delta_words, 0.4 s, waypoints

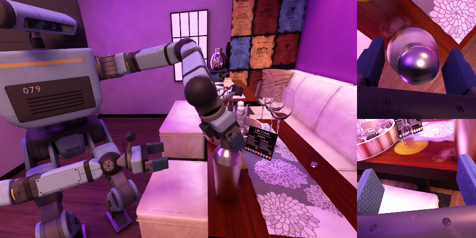R -76 341 523, 98 0 22, 22 0 -98, 94. L 130 247 444, 48 86 18, 37 -2 -93, 74. Camera 1207, -2 37 93, 100 6 0

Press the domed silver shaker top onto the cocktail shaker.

R right 0 L left 3 up 36 near 1
